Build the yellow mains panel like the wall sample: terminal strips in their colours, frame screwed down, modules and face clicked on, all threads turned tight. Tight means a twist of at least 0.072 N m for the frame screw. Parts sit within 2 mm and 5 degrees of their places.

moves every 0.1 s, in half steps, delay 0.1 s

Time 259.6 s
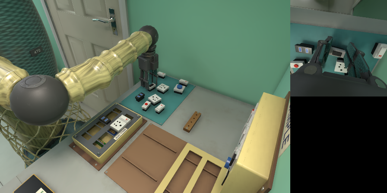C540 R501627430500600500573500569043e440564326

R500446500e501478498
R499436496e499470496
R491438479500508500500e490466481
R479448460500518500500e477474461
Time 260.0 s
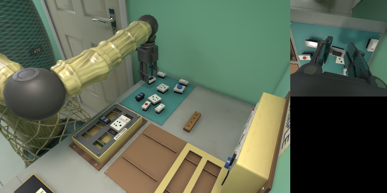C540 R501617429500600500573500569043e440559325

R466468431500530500500e460482438
R459484413500542500500e447492424
R452498405499546502500e435504415
R453498403499544502500e434500421
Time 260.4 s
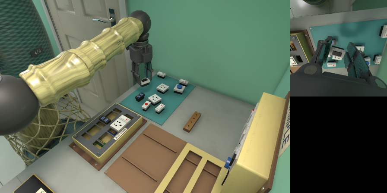C540 R494609416501600500586499551043e431555313

R455500404499544502500e426500419
R453502403499546502500e426504427
R455498402500546500500e420498427
R453502403500544500500e418502433
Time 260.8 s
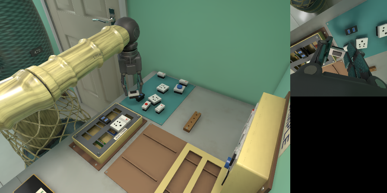C540 R483609392500600500599500516043e416555295

R453500403499544502500e415500437
R452500405499544502500e412502440
R454500405499544502500e409500443
R455500404499544502500e410496450
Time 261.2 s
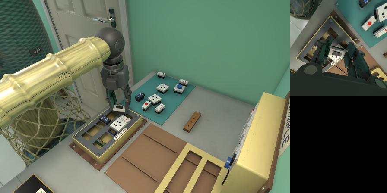C540 R474609373500600500599500486043e396555281

R455498402500544500500e403496452
R454500405500544500500e405502459
R458506415500542500500e410498464
R465520429498534501500e430504476
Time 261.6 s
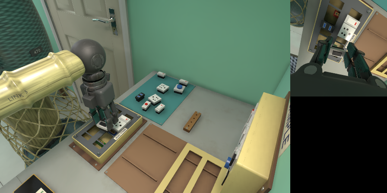C540 R464609352501600501589500454043e375555270

R480526458498520501500e460510488
R493530486
R500522500
hold
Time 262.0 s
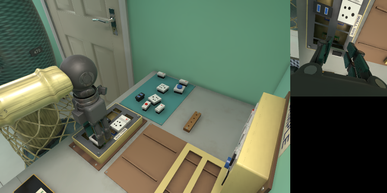C540 R459615342500600500580500440043e365557267

hold
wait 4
R501500502
hold
hold
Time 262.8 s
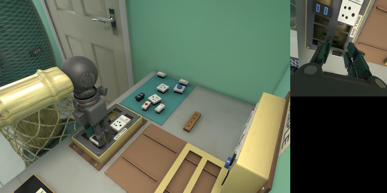C540 R459615342500600500580500440043e365557267

hold
R498504501
R498512501
R498520501
R500524500
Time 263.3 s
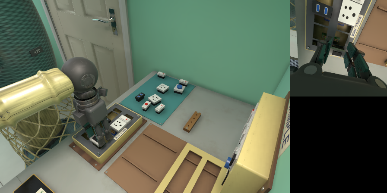C540 R459617342500600500580500440043e365558267

R500524500
R499524502e498514499
R499522502e498514499
R499528502e498512499
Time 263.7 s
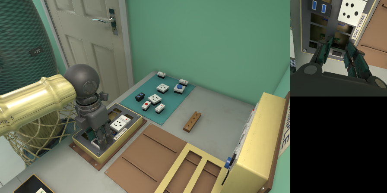C540 R459621342500600500580500440043e365559267

Re496514499
hold
hold
R500520500
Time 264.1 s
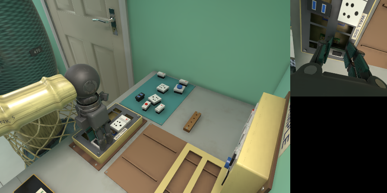C540 R459621342500600499580500440043e366560267

R500512500
R500504500
R499496502
hold
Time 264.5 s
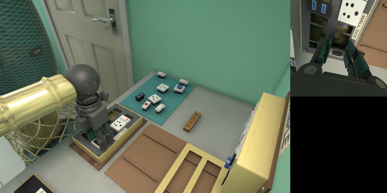C540 R459621342500600499580500440043e365560267

hold
R499496502502500499510
R499496502502500499507
R499496502500500500500
